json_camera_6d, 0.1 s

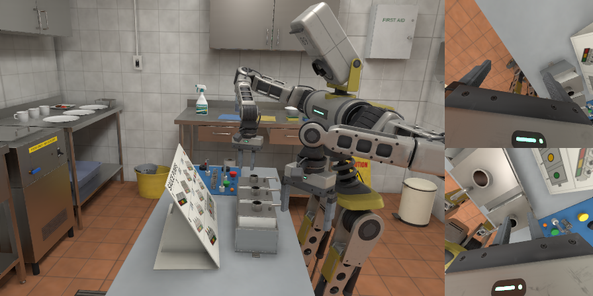R 93 71 1225, -3 96 28, -95 -11 28, 34. L 202 165 775, -3 96 29, -67 -23 70, 110. Base. Camera 607, 2 -96 -29
{"right": {"position": [0.093, 0.071, 1.225], "rotation": [-0.301, 0.258, -0.918, -0.953, -0.108, 0.282], "gripper": 0.034}, "left": {"position": [0.202, 0.165, 0.775], "rotation": [-0.738, 0.171, -0.652, -0.674, -0.231, 0.702], "gripper": 0.110}, "base": [0.000, 0.000, 0.000]}

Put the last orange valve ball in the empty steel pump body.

{"right": {"position": [0.075, 0.070, 1.287], "rotation": [-0.701, 0.188, -0.687, -0.712, -0.220, 0.667], "gripper": 0.034}, "left": {"position": [0.202, 0.165, 0.775], "rotation": [-0.738, 0.171, -0.652, -0.674, -0.230, 0.702], "gripper": 0.110}, "base": [0.000, 0.000, 0.000]}
